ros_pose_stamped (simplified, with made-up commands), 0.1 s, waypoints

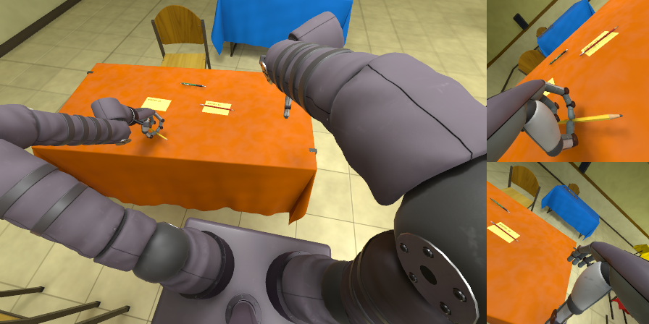R 532 -27 277, 0 0 -100, 100 0 0, 114, tips 15 -24 137, 21 109 141, 4 109 141, -13 110 136, -28 111 118. L 505 487 28, 0 0 -100, -100 0 0, 0, tips 16 -31 122, 25 -44 122, 7 -38 66, -9 -36 58, -23 -35 53. Camera 38 15 696, 51 10 -86, 19 -98 0
right_pose: {position: {x: 0.5319, y: -0.0270, z: 0.2769}, orientation: {x: 0.707, y: 0.707, z: -0.001, w: 0.001}}
right_gripper: {position: 0.1142}
right_thumb: {thumb_x: 0.0151, thumb_y: -0.0244, thumb_z: 0.1374}
right_index: {index_x: 0.0210, index_y: 0.1092, index_z: 0.1406}
right_middle: {middle_x: 0.0039, middle_y: 0.1095, middle_z: 0.1405}
right_ring: {ring_x: -0.0125, ring_y: 0.1100, ring_z: 0.1359}
right_little: {little_x: -0.0281, little_y: 0.1111, little_z: 0.1181}
left_pose: {position: {x: 0.5047, y: 0.4869, z: 0.0280}, orientation: {x: 0.707, y: -0.707, z: 0.000, w: 0.001}}
left_gripper: {position: 0.0000}
left_thumb: {thumb_x: 0.0164, thumb_y: -0.0306, thumb_z: 0.1220}
left_index: {index_x: 0.0245, index_y: -0.0444, index_z: 0.1224}
left_middle: {middle_x: 0.0071, middle_y: -0.0376, middle_z: 0.0662}
left_ring: {ring_x: -0.0089, ring_y: -0.0364, ring_z: 0.0579}
left_little: {little_x: -0.0225, little_y: -0.0352, little_z: 0.0525}

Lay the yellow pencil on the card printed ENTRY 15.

right_pose: {position: {x: 0.5321, y: -0.0272, z: 0.2763}, orientation: {x: 0.707, y: 0.707, z: 0.000, w: 0.001}}
left_pose: {position: {x: 0.5279, y: 0.4977, z: 0.0315}, orientation: {x: 0.707, y: -0.707, z: 0.000, w: 0.001}}
left_thumb: {thumb_x: 0.0175, thumb_y: -0.0388, thumb_z: 0.1185}
left_index: {index_x: 0.0201, index_y: -0.0373, index_z: 0.1174}
left_middle: {middle_x: 0.0071, middle_y: -0.0377, middle_z: 0.0663}
left_ring: {ring_x: -0.0089, ring_y: -0.0367, ring_z: 0.0571}
left_little: {little_x: -0.0225, little_y: -0.0344, little_z: 0.0540}
